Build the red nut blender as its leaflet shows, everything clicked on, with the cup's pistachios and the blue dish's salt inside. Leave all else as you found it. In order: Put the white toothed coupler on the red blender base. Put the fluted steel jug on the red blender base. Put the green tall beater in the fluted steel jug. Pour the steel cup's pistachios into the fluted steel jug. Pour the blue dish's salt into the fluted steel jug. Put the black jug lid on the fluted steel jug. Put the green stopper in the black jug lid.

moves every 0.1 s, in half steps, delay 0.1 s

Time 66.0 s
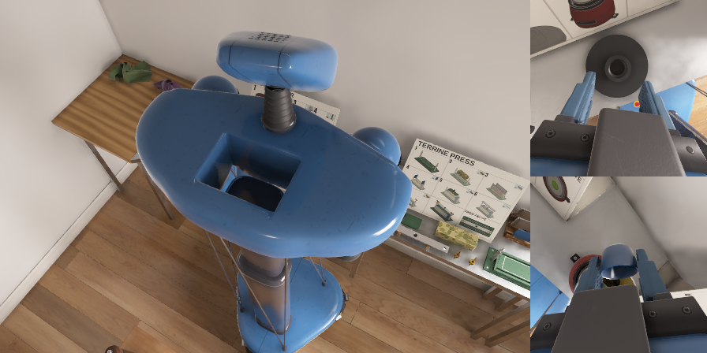C558 R575827482509581558582460542046e554810377 L502865503532593518548500412059e453808418

R499498496537500509500
R499498496536500509500
R501498496533500508500
R501500496531500506500
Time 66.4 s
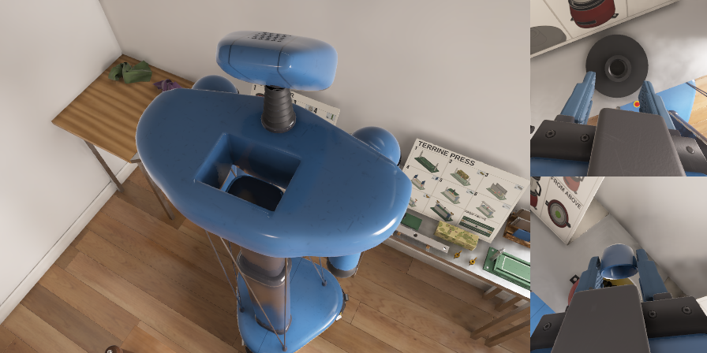C558 R575827481504563578585457530046e548807363 L502865503532593518548500412059e453808418

R501500496529500507500
R501498496526500505500
R501498496524500506500
R501496496524500506500
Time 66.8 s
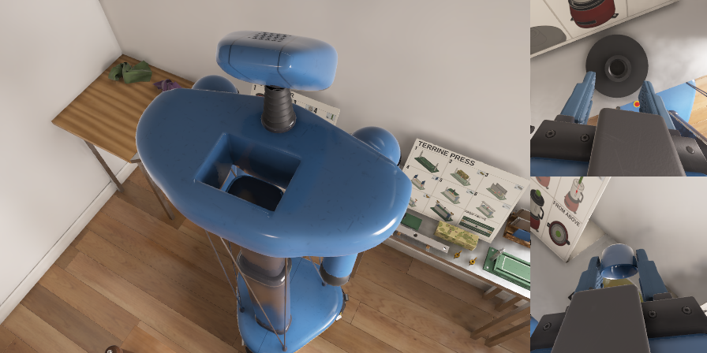C558 R575827480502545589587455521046e542803355 L502865503532593518548500412059e453808418

R501496496524500506500
R500496494525500508500
R501496496527498507500
R501496496526498505500
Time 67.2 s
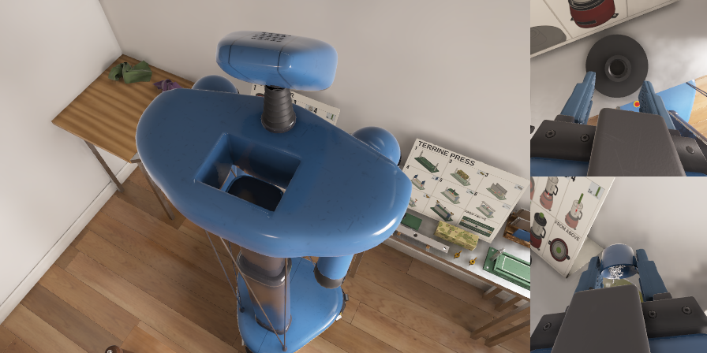C558 R576826479500527596589457512046e537801353 L502865503532593518548500412059e453808418

R501494496527500507500
R500492494529500507500
R502490493529500507500
R503488495524500506500
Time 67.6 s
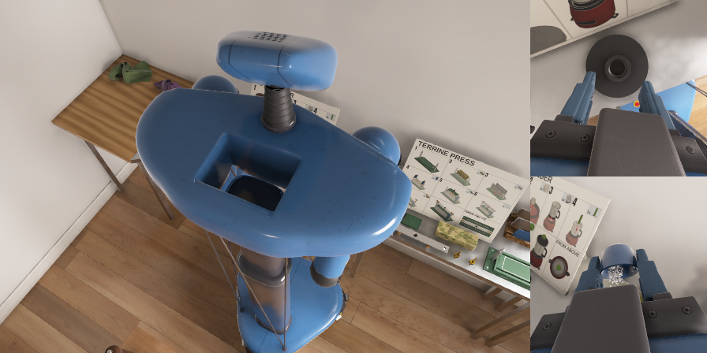C558 R576825478499507600591459504046e535801354 L502865503532593518548500412059e453808418

R501492498516500504500
hold
hold
hold
